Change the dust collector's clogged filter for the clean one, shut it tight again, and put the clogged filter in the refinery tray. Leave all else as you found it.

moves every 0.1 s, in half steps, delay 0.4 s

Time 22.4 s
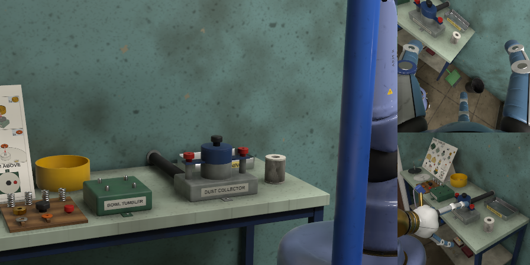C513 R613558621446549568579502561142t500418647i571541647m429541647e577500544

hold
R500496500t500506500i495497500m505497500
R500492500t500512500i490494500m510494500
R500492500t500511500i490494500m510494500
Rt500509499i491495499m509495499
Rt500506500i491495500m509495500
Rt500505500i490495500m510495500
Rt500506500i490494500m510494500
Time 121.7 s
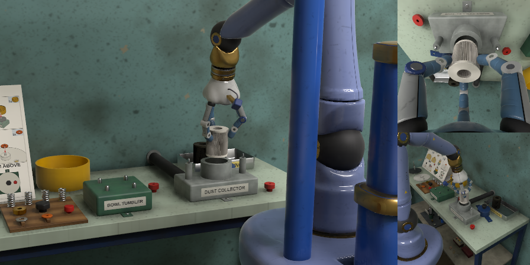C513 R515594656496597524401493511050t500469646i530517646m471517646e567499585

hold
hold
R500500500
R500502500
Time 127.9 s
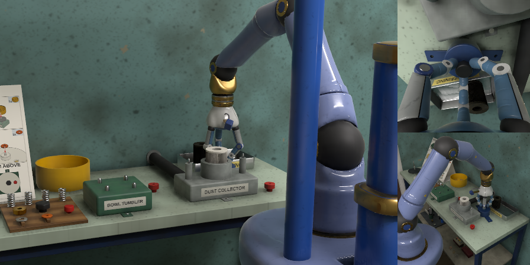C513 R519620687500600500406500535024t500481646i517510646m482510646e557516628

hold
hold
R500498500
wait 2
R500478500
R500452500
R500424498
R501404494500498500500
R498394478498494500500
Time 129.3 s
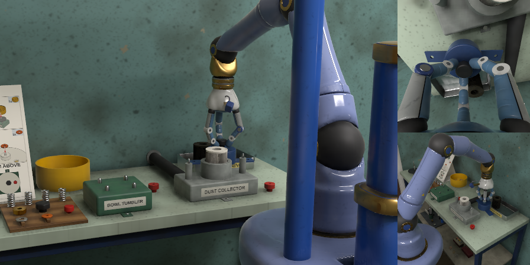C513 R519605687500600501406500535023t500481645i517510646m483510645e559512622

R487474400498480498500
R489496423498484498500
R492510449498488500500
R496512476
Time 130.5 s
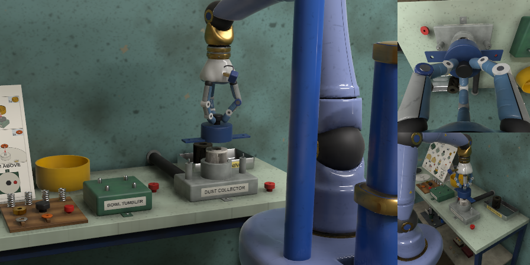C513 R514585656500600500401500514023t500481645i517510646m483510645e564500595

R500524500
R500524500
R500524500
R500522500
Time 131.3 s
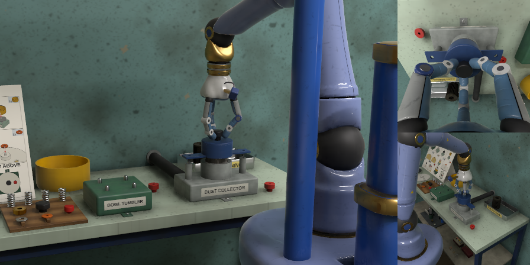C513 R515595656500600500401500513023t500481645i517510646m483510645e563501598

R500504500
R500510500t500517491i476487485m523487486
R500510500t500506497i491495496m508495496
Rt500499500i501500500m500501500
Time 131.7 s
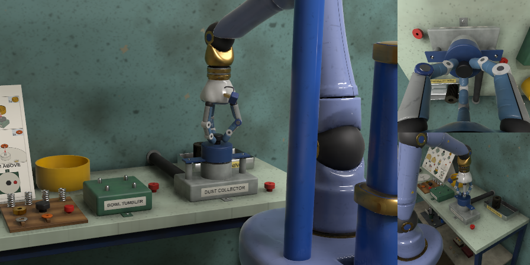C513 R514597656500600500401500513023t500481645i517510646m483510645e563501599

Rt500499500i501501500m499501500
Rt500499500i501501500m499501500
Rt500498500i501501500m499501500
Rt500494500i505503500m496502500
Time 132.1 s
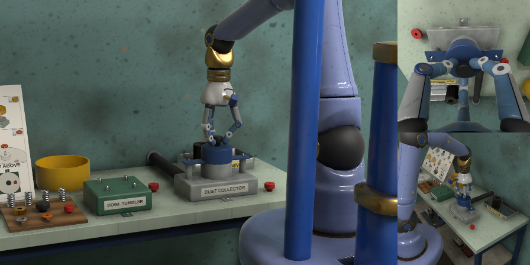C513 R514598656500600500401500513024t500480645i518510646m482510646e563502600

Rt500493500i506503500m494503500
Rt500495501m496502501
hold
hold
hold
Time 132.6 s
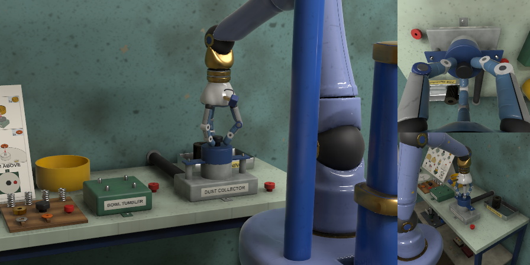C513 R514599656500600500401500513031t500477646i520512646m479512646e563502600

R500482500t500501500i498499501m501499500
R498464500t500505499i494497499m507496498
R492450499500494500500t500501500i499500500m501499500
R480450500500482500500
R450470500500458500500
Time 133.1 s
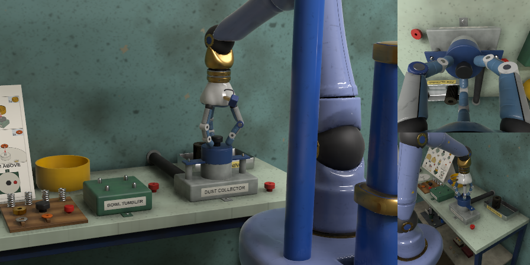C513 R514599656500600500401500513041t500472647i525514646m475514647e563502600

R422498499500434498500
R404528500500418498500
R400550499500414500500
R404566500500416502500e453542576
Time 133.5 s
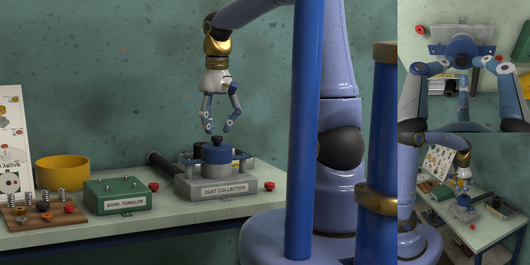C513 R512590656500600500400500507036t500474646i523513646m478513646e563501597

R410576500500422502500
R422584501502434502500
R436588498502446502500
R460576499502466502500
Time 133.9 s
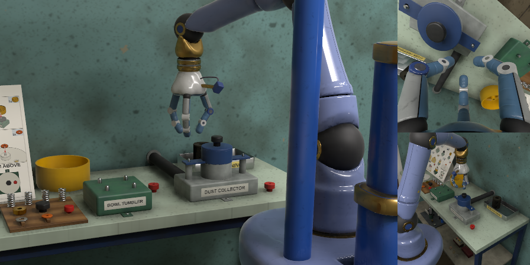C513 R494594656501600500412501453038t500473646i524514646m477513647e555506609

R482556500502484502500
R496530500
hold
R500500500500500500500
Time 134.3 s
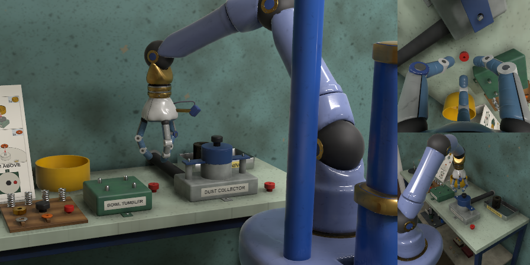C513 R477611656501600499445500416038t500473646i524514646m477513647e544517624

hold
hold
R500514500t500501500i499499500m501500500
R500530502t500503499i497498499m504498498
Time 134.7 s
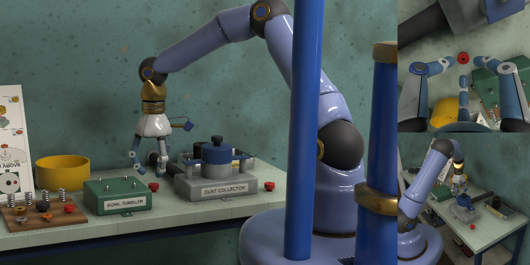C513 R474619656500600500452500413038t500473646i524514646m477513647e542520626

R500536502t500501500i499499500m501500500
R502532500
R500526500
R500522500
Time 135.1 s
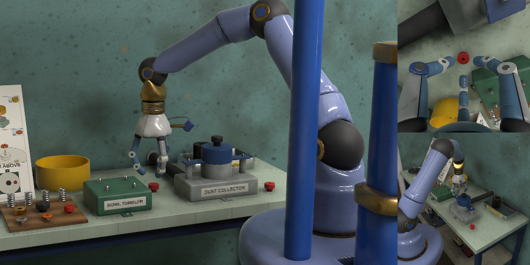C513 R474620656500600500452500412038t500473646i524514646m477513647e541521627

R500514500
hold
hold
Rt500502500i498499500m503498500
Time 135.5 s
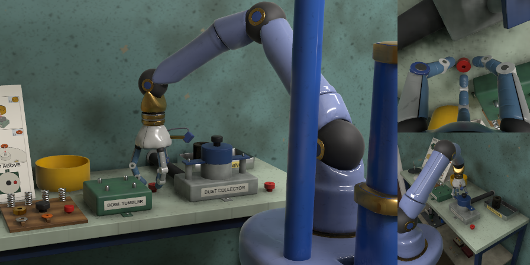C513 R474627656500600500452500412035t500474646i523513646m478513647e539524629

Rt500504500i496498500m504497500
Rt500504500m505497500
Rt500504500i496498500m504497500
Rt500504500i496498500
Rt500501500i500500501m501499499
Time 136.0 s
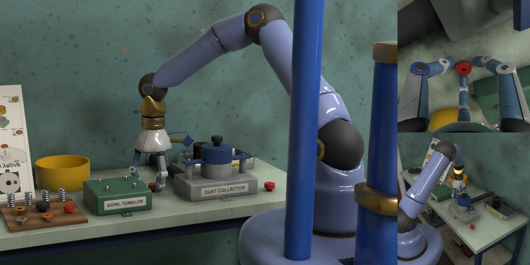C513 R474629656500600500452500412035t500475646i522513646m478513647e539524629

Rt500504498i495497498m506497497
Rt500507496i490494494m512494494
Rt500508496i489493494m512494494
Rt500506498i492495496m509495496
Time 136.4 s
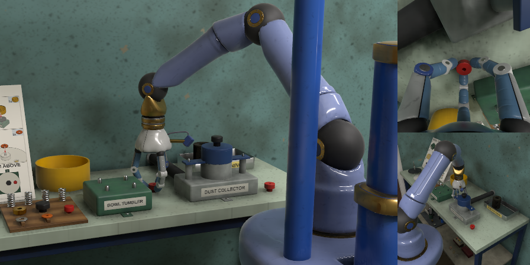C513 R474629656500600500452500412025t500479647i518511646m483510647e539524629

Rm508496496
Ri492496496
hold
R500496500
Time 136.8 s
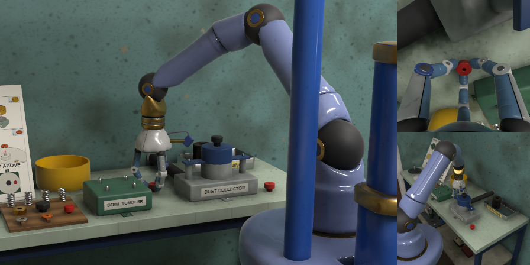C513 R474629656500600500452500412022t500481645i517510646m485509646e539524629

R500480500
R502458498
R502434498500498500500
R508418497500492500500
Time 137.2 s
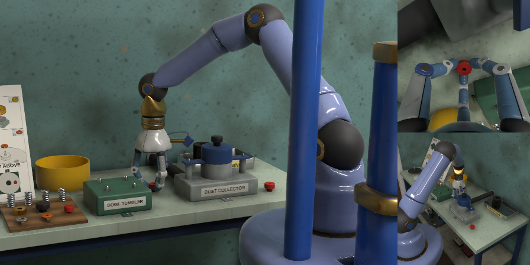C513 R474629656500600500452500412022t500481646i517510646m485508646e539524629

R533418491500466500500t500507497i490495496m509495496
R560422481500436500500t500508496i489494495m510495495
R580434475500414498500t500509496i488493494m512494494
R587448473498408498500
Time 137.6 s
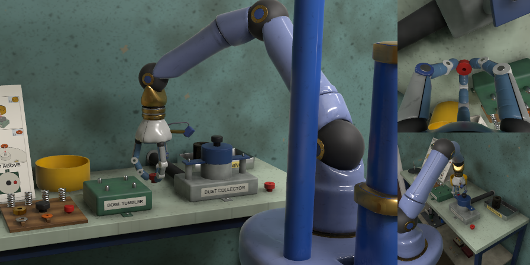C513 R474621656500600500452500412022t500481646i517510646m485508646e541521627

R574466478498422498500
R554480485498444498500
R527490490498470498500
hold
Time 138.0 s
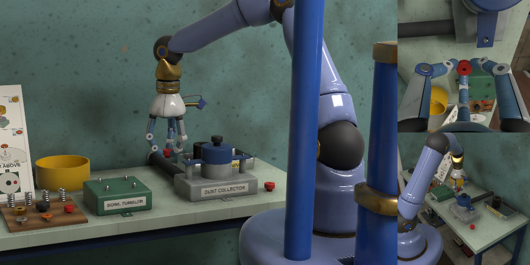C513 R485604653499600501491501400021t500481646i517510646m485509646e554511619

R500500500500498498500
hold
hold
R498516500
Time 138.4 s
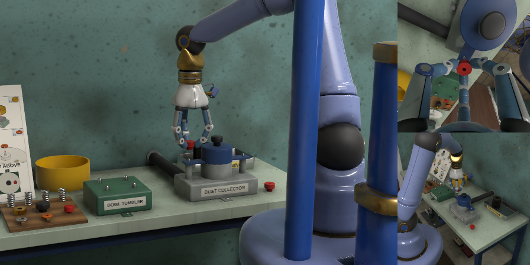C513 R497599649499600500533500406021t500481646i517510646m485509646e563506611

R496532500
R496536502
R500528500500504500500
R500514498500526502500
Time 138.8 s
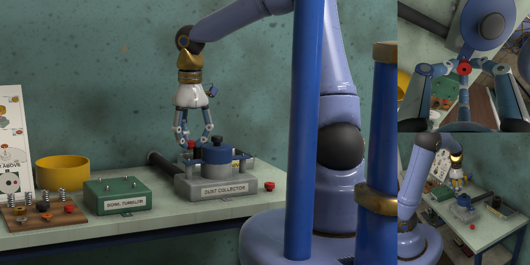C513 R497599649500600500534500406021t500481646i517510646m485509646e563506612

R500506500500550502500
R502502500500562500500
R504502500500564500500
R502502502500564500500
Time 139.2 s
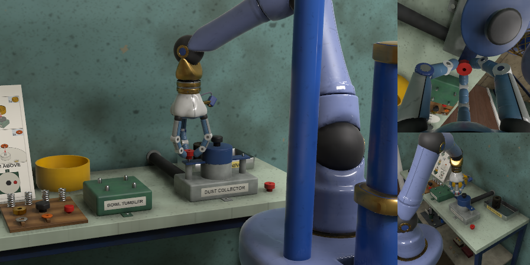C513 R496605649500600500533500406021t500481645i517510646m485509646e562507615

R500502502500564500500
R500502502500564500500
R500500500500560500500
R500496500500538500500
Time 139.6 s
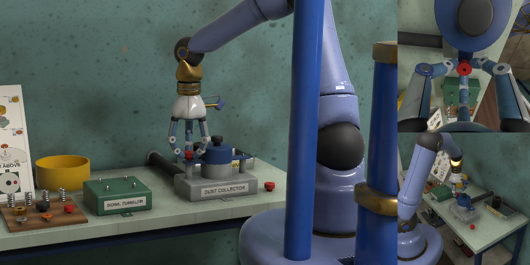C513 R496606649500600500493500400021t500481646i517510645m485509646e560506613

R502492498i486494493m511494495
R502492498
hold
hold
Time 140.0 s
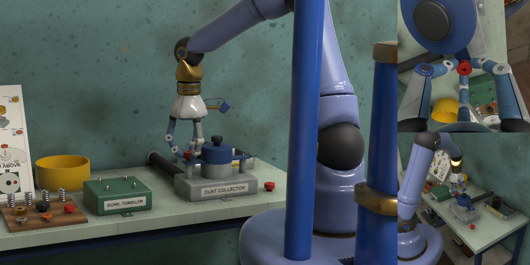C513 R496606649500600500450500414021t500481646i518509645m485509646e558506611

R500494500500502500500t500504498i493496497m506497497
Rt500501500i500499500m501500500
Rt500499500i501500500m499501500
Rt500498500i501501500m499501500
Ri501501499m498501499
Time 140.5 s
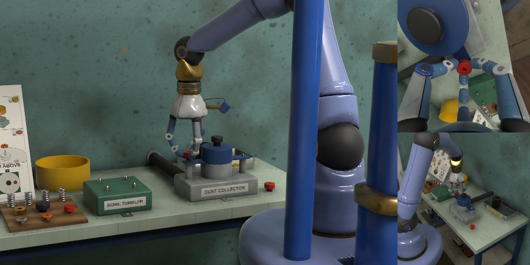C513 R496605649500600500445500417021t500481646i517510646m485509646e558506610

Rt500498500i502502500m498501500
Rm498501500
Rt500498500i501501500m497502500
R498498498501474492500t500498500i501500500m497502500
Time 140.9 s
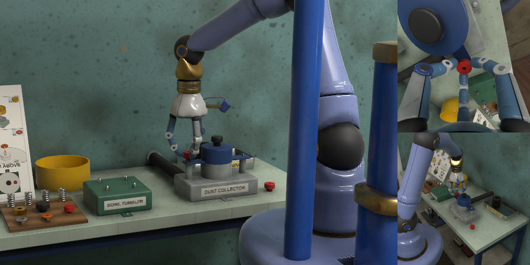C513 R496605649500600500444500417025t500479646i519511646m483510647e558506610

R496494496504430478500
R496492498503400466500
R496490498499390460500
R496494498493390465500t500499500
R498502498482392476500
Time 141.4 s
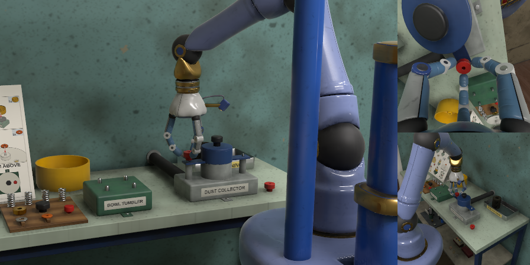C513 R496604649504600501456503410032t500476646i521512646m479512646e558506611

R502510500475392486500
R504514502473392488500
R502512500479416490500t500504500i497498500m504498500
R500506500490458495500
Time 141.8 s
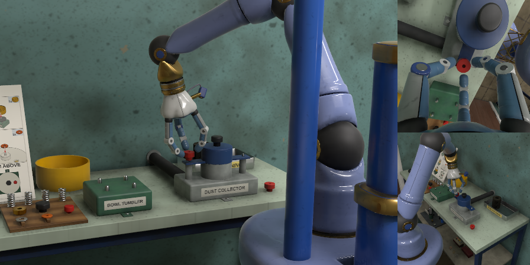C513 R496603648524596510536501407033t500475646i521512646m479512646e552510616

Rt500504500m504498500
Rt500504500i497498500m503498500
Rt500501500i499500500m502499499
Rt500504498i495497498m506496497
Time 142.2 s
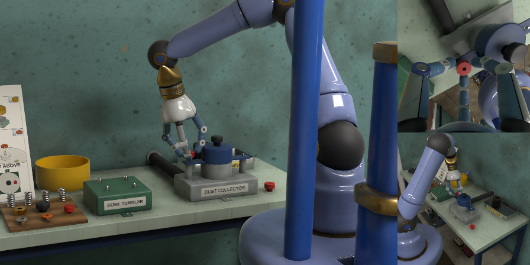C513 R496605649525596510585483451030t500477646i520511646m480512647e553513622

Rt500505498i493496497m508495496
Rt500506498i492496497
R500500500506526503500m508495497
R500500500517572510500t500506498
R500498500527604512500
R500498500529614513500t500506497i491496496m508494496
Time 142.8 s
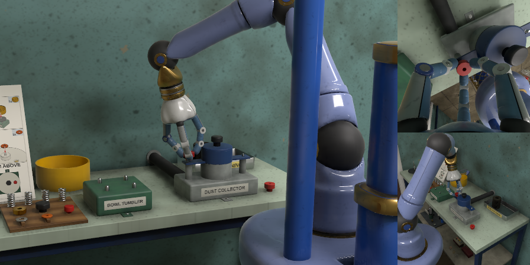C513 R496605649525596511586483452024t500480646i517510646m483510646e553513622

R500500502529616513500t500508496i490496495m509493495
R502500502529616515500i489496495
R502500500531616513500
R502500500531616513500
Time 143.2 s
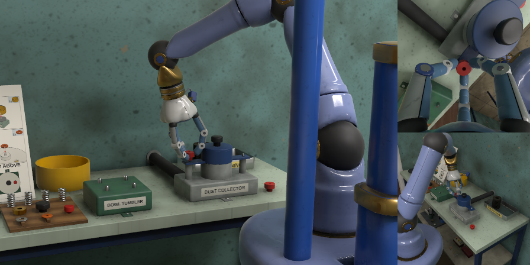C513 R496605648525596510548497412023t500480646i518509646m484510646e552511619

R502500500529616513500
R502498500529616513500
R502498500529616513500i492497497m509492496
R502500500531618513500
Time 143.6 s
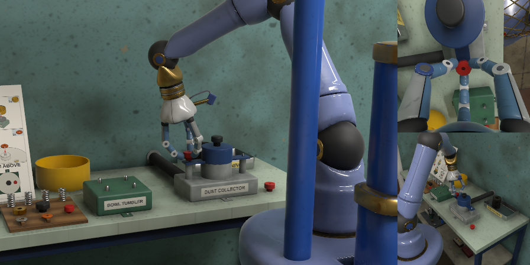C513 R496605649524596510464519409022t500480646i517508645m484510646e549510614

R500500500531618513500
R500500500529616513500
R502500500529616513500t500509496i494497498m510492494
R502500500529616513500
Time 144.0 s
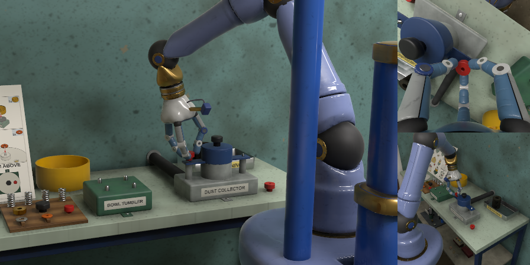C513 R496605649524596510407526473022t500480646i515509644m483510646e547509610

R502500500529616513500
R502500500529616513500i495495499m510491494
R502502498531616513500
R500502498531616513500
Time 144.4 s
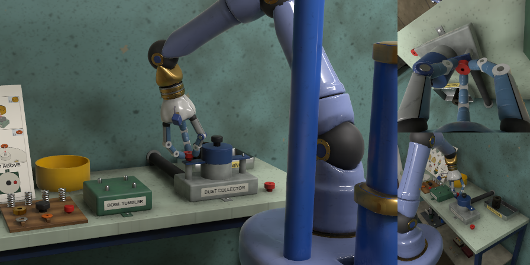C513 R496605649525596510420514558022t500480646i515510644m483510647e545508607

R500502498529616513500
R500502500529616513500t500506498i493494497
R500502500529616513500
R500502500529616513500
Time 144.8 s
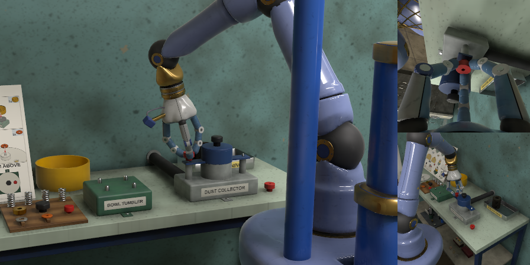C513 R496605649524596510493491599022t500482645i516510645m483511647e543508604

R500502500529616513500
R500502500529616511500
R500502500525600510500i491493495m509489494
R500502500519570508500
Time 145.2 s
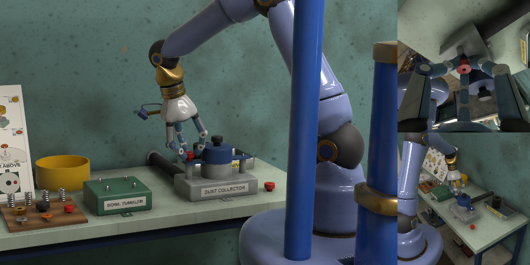C513 R496605649524597510571476566022t500482645i516511646m484511647e541508601

R500502500514550505500
R498502500512544503500
R498504500512542503500
R500504500510538503500e483504482
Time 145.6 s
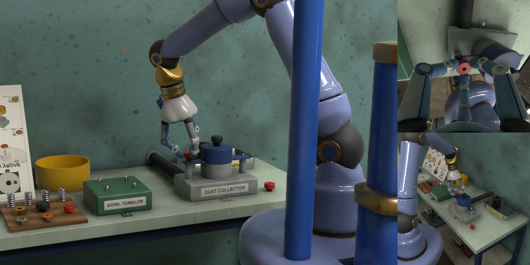C513 R496605649524597510597477492022t500482645i517510647m485511646e539508598

R500504500506522503500
R498502500i490494494m507491496
hold
hold
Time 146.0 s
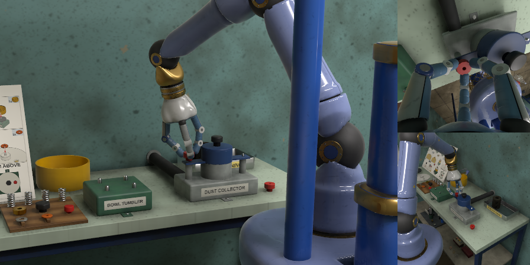C513 R497605649524596510590482459022t500481645i517510647m485510645e538508597

Rt500505498i493496496m505494497
Rt500501499i498499499m501498499
Rt500499500i501500500m499500500
Rt500499500i501500500m499500500
Rt500498500i501500500m498500500
Rt500497500i502501500m498501500
hold
Rt500499500
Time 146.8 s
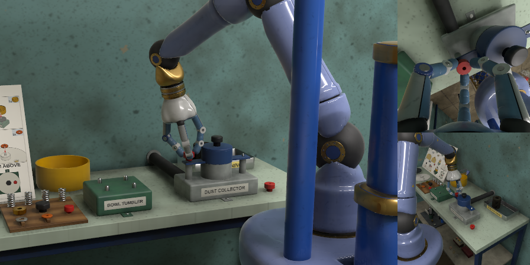C513 R496605649524596511587483453025t500480645i519511647m484511645e537508594

R500500500496490498500i502501500m498500500
R500494500487448493500t500499501m497500501
R500490500477406490500
R500486500473388488500t500499501
R500488500471384487500t500499500m499501500
R500492500471384487500
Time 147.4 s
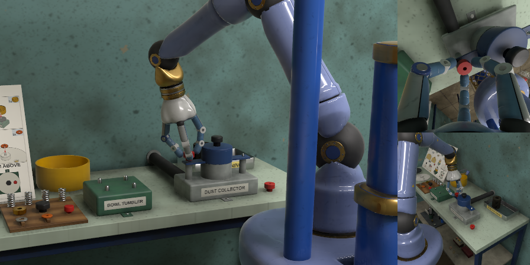C513 R496605649525596510588482457030t500477645i521512647m482512645e537508595

R500498500471384487500m499500500
R500500500471384487500
R500500500471384485500
R500500500471384485500
